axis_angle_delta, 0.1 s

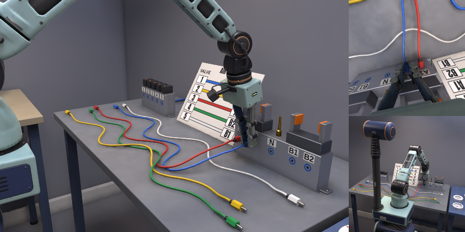R 663 -81 71, 26 0 -97, 0 100 0, 15. Base. Camera 17 -694 422, 52 80 -31, 84 -54 0

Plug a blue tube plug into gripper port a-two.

position: 0.0 0.0 0.0; gripper: 3.0
